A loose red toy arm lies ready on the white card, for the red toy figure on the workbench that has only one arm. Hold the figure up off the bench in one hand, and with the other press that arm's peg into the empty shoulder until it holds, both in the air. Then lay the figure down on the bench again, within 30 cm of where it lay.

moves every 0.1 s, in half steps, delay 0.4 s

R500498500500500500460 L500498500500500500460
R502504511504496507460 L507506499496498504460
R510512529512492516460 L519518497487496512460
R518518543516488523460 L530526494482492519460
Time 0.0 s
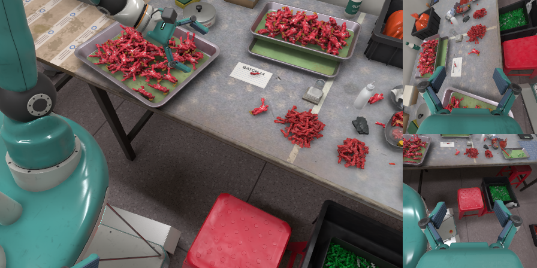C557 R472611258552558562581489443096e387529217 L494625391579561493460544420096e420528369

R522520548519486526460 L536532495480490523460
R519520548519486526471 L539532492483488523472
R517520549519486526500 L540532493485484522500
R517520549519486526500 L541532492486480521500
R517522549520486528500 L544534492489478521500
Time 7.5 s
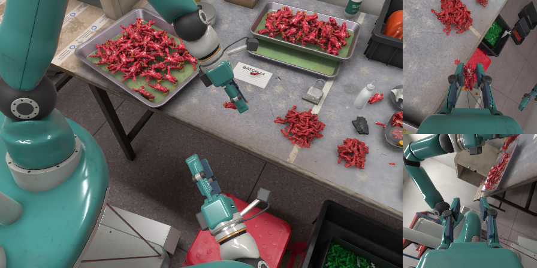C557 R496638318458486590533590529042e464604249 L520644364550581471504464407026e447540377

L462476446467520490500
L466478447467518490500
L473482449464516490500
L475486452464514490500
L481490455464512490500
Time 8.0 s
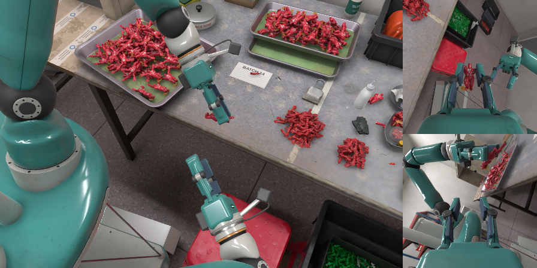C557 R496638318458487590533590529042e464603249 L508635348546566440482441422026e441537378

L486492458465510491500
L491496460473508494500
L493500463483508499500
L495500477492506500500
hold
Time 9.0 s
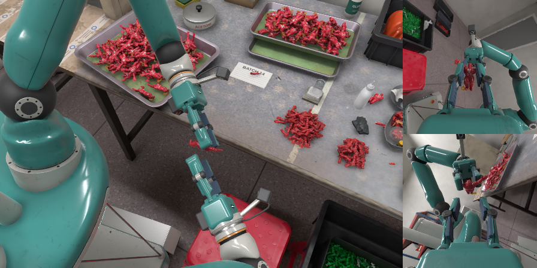C557 R496638318458487590533590529042e464603249 L501632329538527411463417459026e454549384

L501500486501500501500
L503504473
L504506469
L503504473
L501502480
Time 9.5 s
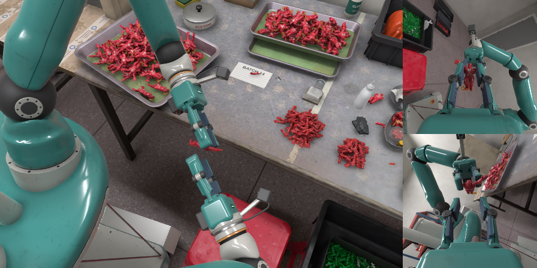C557 R496638318458487590533590529042e464603249 L501632329538528412463417458026e454548384

L501502486
hold
hold
hold
R500496500500500500460
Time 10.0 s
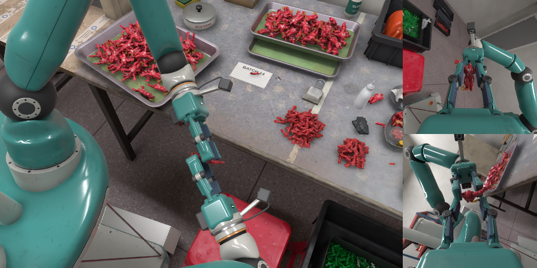C557 R496638318458487590533590529042e464603249 L502634322537528412464417458026e457549381

R500496500500500500460
R499498501500500500460
R499498501500500500460
hold
hold
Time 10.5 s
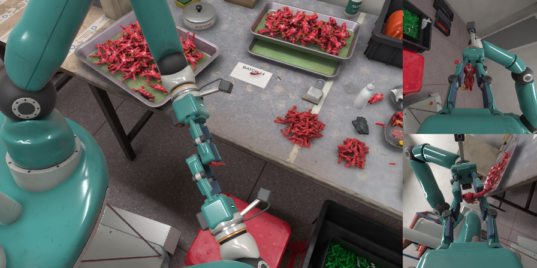C557 R496638318458487590533590529042e464603249 L502634321537528412464417458026e457550381

hold
hold
hold
hold
L499498499500500500514
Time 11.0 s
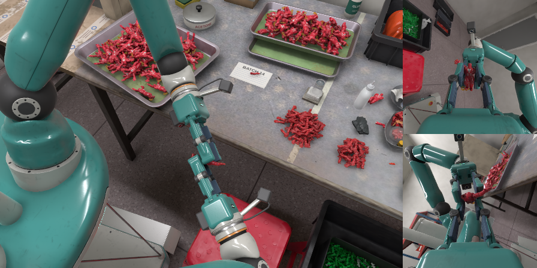C557 R496638318458486590533590529021e464604250 L502634321537528412464417458026e457550381

hold
hold
hold
hold
L499496501
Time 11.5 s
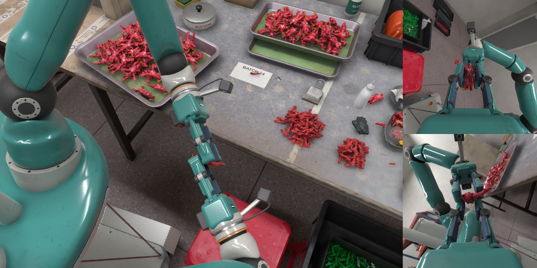C557 R496638318458487590533590529021e464604249 L502634321537528412464417458029e457550381

L498494513
L498490534
L501488561508498500500
L509488584521496502500
L515492597528494504500
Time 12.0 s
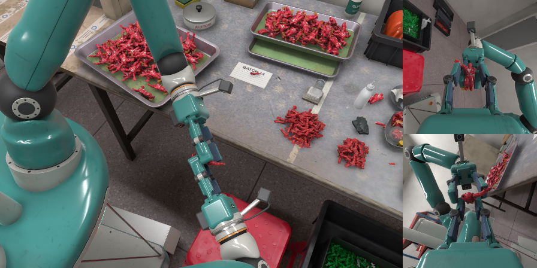C557 R496638318458486590533590529021e464604250 L502634321537528412464417458040e457550381

L521498603531492504500
L526504606531492504500
L530506608528492504500
L532508606527492503486
L533510605527494503500
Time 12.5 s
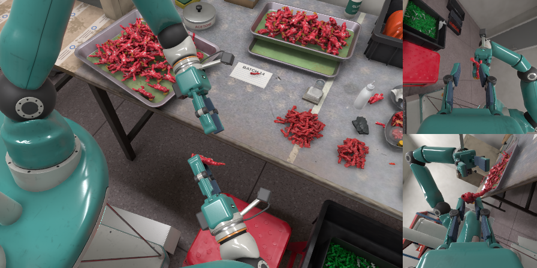C557 R496638318458486590533590529021e464604250 L504632341540542418467424445040e448545383

L535514604527494503500
L535518604525492504500
L535520601525492504500
L536524599527492503500
L539528600527494503500
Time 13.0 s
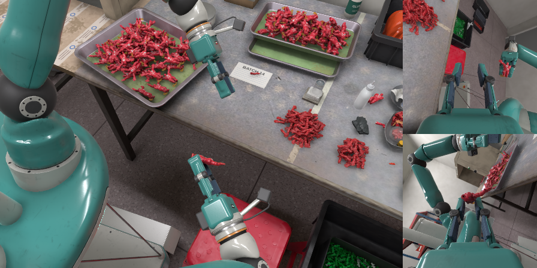C557 R496638318458486590533590529021e464604249 L513635370543562435473440425029e445544386

L538532598527494503500
L539536597528492504500
L539542594530490503500
L540550585532492503500
L539558578532492503500
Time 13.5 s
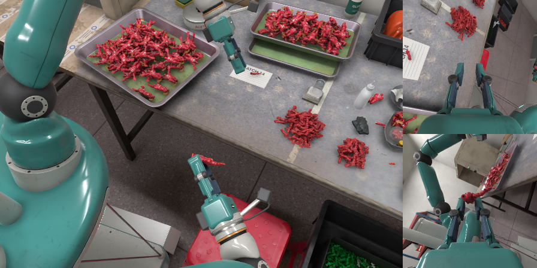C557 R496638318458487590533590529021e464604249 L523642397544577454480458411026e450551391

L537562564532492503500
L529562547531492504500
L521556527524492503500
L514546512517496501500
L508530503510498499500
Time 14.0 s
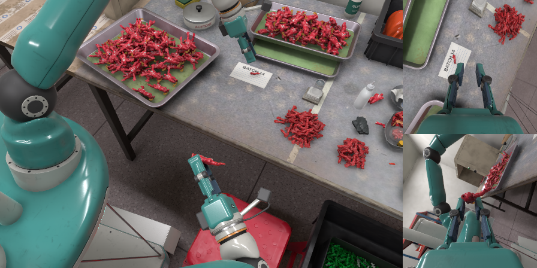C557 R496638318458487590533590529021e464603249 L533655421543588480488484402026e458564396

L501512499
hold
hold
L500498500
hold
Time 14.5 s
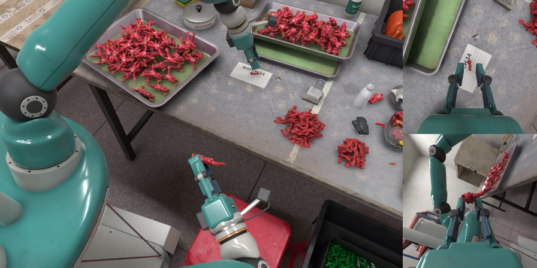C557 R496638318458486590533590529021e464604250 L538667427542590497493500400026e464572396

hold
hold
L501510499
L504520499
L506528497501502501500
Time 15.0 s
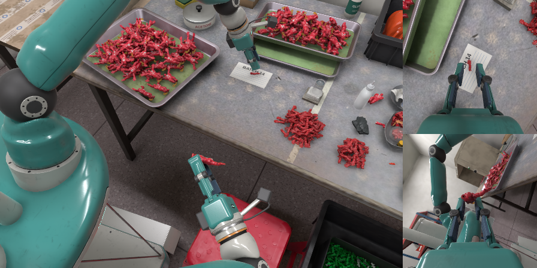C557 R496638318458486590533590529021e464604250 L538668426542590497493500400026e464572396

L506526497
L504524499
L503520500
L503514500
L503508500
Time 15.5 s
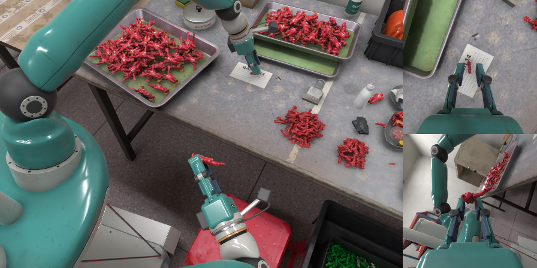C557 R496638318458486590533590529021e464604250 L539672426542591497492500400026e465575397

hold
hold
L499498501500500500474
hold
hold
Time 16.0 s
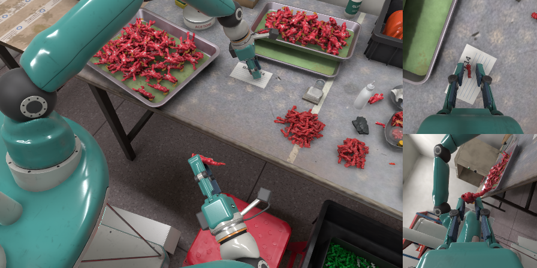C557 R496638318458486590533590529021e464604250 L540677426542591497492500400026e467580397

hold
hold
hold
hold
hold
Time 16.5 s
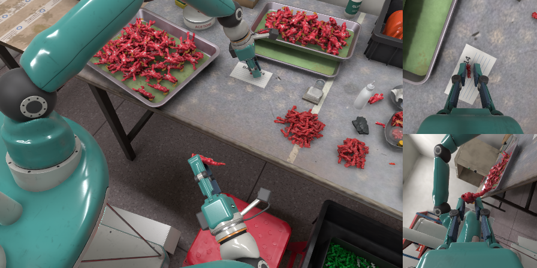C557 R496638318458486590533590529021e464604250 L540677426542591497492500400009e467580397

L497478494497502497500
L496458487493506495500
L494446478488514490500
L493446469482520484500
L492446459480524481500
L490446450478526479500
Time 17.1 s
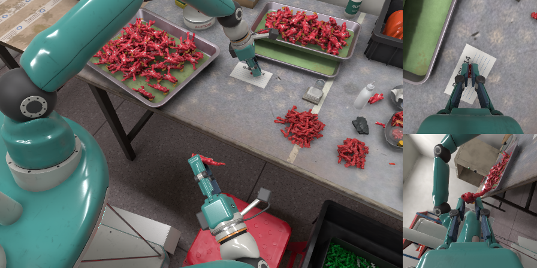C557 R496638318458486590533590529021e464604250 L540676425542590496491500400006e467579397

L486446443478524479500
L483446437480524481500
L481448428480524481500
L480448421478526482500
L479450417477526480500
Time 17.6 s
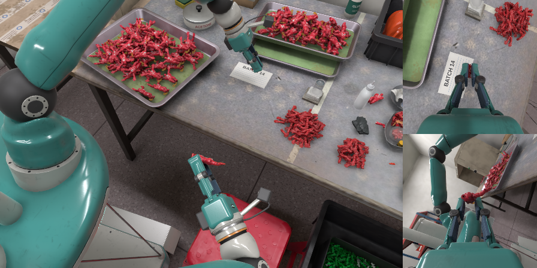C557 R496638318458486590533590529021e464604250 L538662416552582475473488404006e461570398

L477450415477526480500
L474452412480524481500
L473454408480524481500
L472454407480524481500
L471456405478526482500
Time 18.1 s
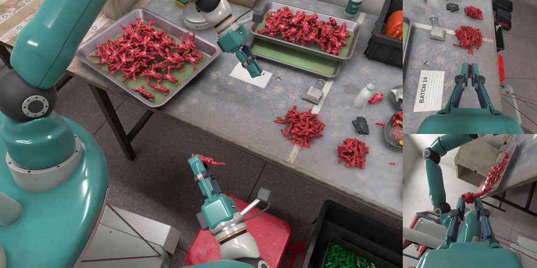C557 R496638318458486590533590529021e464604250 L533649396557564449450477417006e456562396

L471460405478526482500
L471462405478526479500
L470464408478524479500
L470466411478524482500
L469470415478524482500
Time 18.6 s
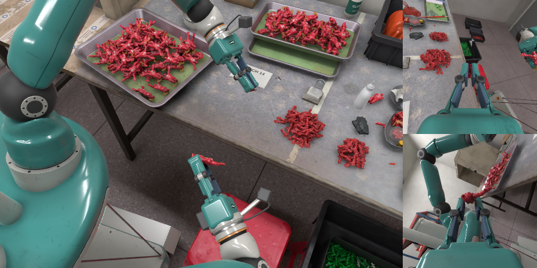C557 R496638318458486590533590529021e464604250 L526637372552543426429474435006e455557393

L469474418480524481500
L468478421480526481500
L469480428480526481500
L471486435480524481500
L470490441480522481500
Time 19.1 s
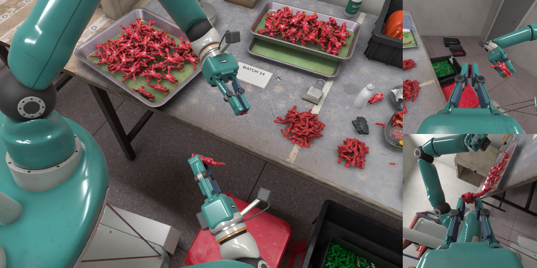C557 R496638318458486590533590529021e464604250 L518628347539518410412478457006e458556389

L470494446482522484500
L474498453485518487500
L476504465490510492500
L480506475
L486504488
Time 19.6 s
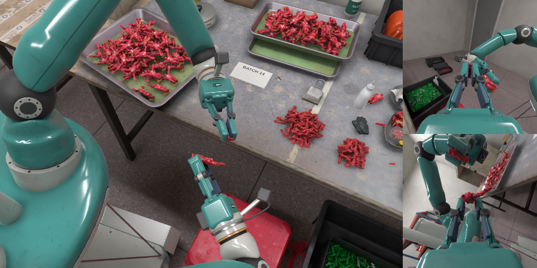C557 R496638318458486590533590529021e464604250 L510624328519495402402490481006e467562385

L494500497
hold
hold
hold
hold
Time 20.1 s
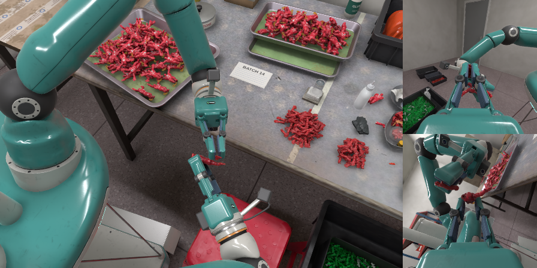C557 R496638318458486590533590529021e464604250 L505625319511487401401495490006e471566383

hold
L499504499500498506500
L497510497499498511500
L496512496498498513500
L494510497498498510500
L494506500
L494502503
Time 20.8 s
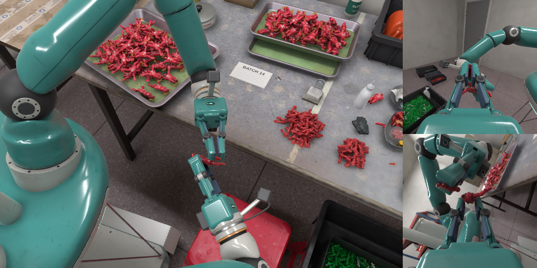C557 R496638318458486590533590529021e464604250 L505626319512487402401492489006e471566383

hold
hold
hold
hold
hold
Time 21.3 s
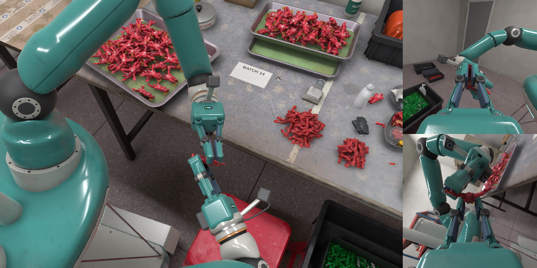C557 R496638318458486590533590529021e464604250 L504629319513487402402486488006e472568384

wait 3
L497498500
hold
L496498501
hold
L496498501
hold
L496498501
hold
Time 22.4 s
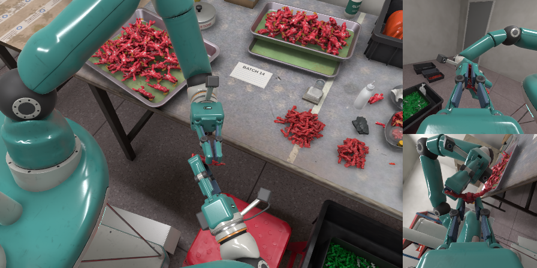C557 R496638318458486590533590529021e464604250 L503629319513487402402486488006e472568384

hold
hold
L496498501
hold
L494498503
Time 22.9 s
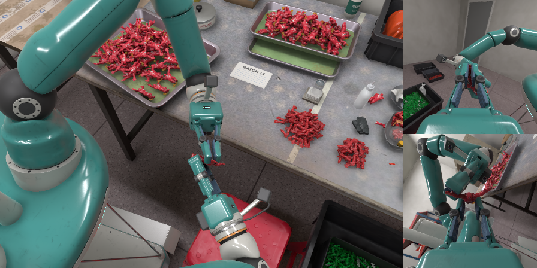C557 R496638318458486590533590529021e464604250 L503629319513487402402486488006e472568384

L494498503
hold
L496498501
hold
hold
L497498500
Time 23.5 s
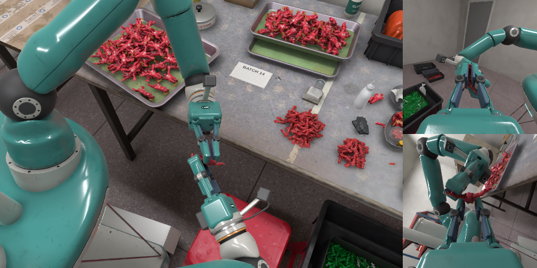C557 R496638318458487590533590529021e464604250 L502629319514487402402486488006e472568384

R501496499500500500515 L500496500
hold
hold
L500498500
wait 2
R499498499 L497498503
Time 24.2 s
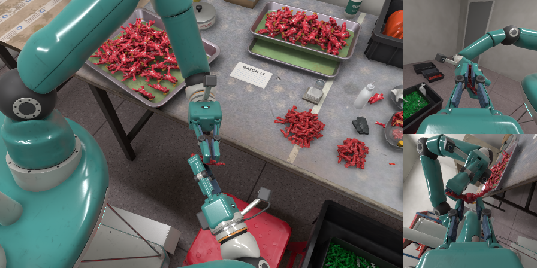C557 R496638318458487590533590529031e464604250 L502629319513487402402486489006e472568384

R503500489 L495498521503498500500
R508502476 L495498545509498498500
R514502465 L503504562519500494500
R518504460 L514514571530500492500
R519506456 L526524579536500489500
R518504457 L537528585536500489500
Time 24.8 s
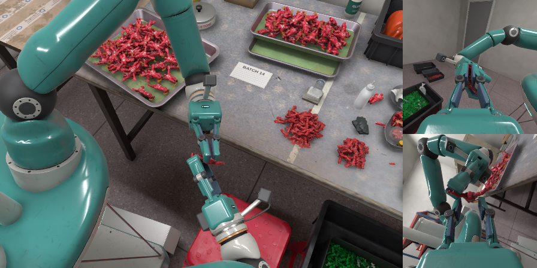C557 R496638317458487590533590529036e464604249 L502629321514488402402486488006e471568385

R517502463 L545534586537498490500
R514502468 L551540586537498490500
R511502474 L553546585534498490500
R509500481 L556550582533498489500
R505500490 L557554578533498489500
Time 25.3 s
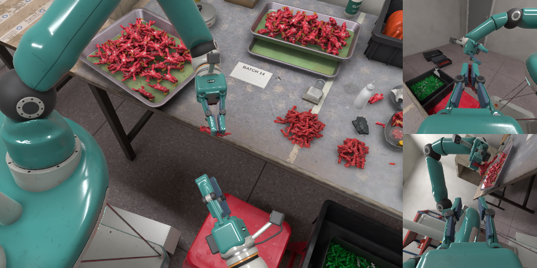C557 R501640306458487590533590529036e464611245 L507634341514512402401498485005e464564390

L556558576534498490500
L553562571536498489500
L552566566537498488500
L548570556536498489500
L539572546534498490500
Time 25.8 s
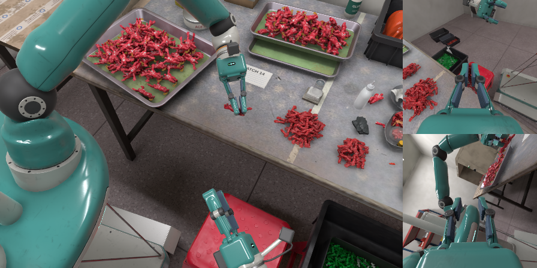C557 R504641300458487590533590529036e463619244 L522647363518541411402512486005e466571394

L528566531527500491500
L517558519519500494500
L508544509
L503530503
L500514500
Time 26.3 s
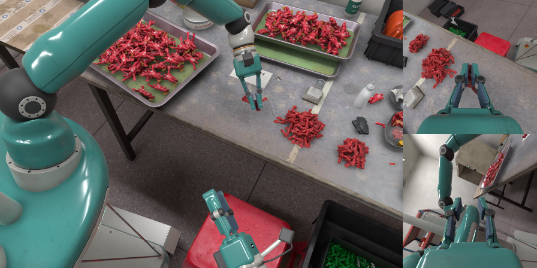C557 R504641300458487590533590529036e463619244 L535665380524566428404525491005e471583395

hold
hold
L499496501500500500510
L499496501500500500507
hold
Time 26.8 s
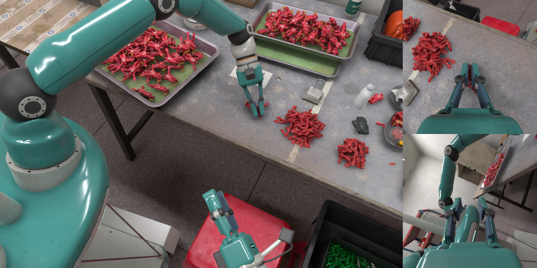C557 R504641300458487590533590529036e463619244 L538676383525571434404528493005e473590395

hold
L499494501
L495480507
L492464515
L489444524
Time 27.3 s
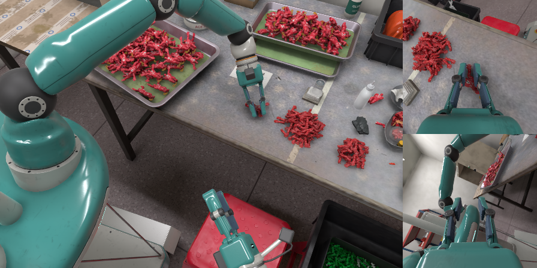C557 R504641300458487590533590529036e463619244 L538676383526571434404528493015e473590395

L489432529501500499537
L487430528
L489434526
L490444522
L492456518
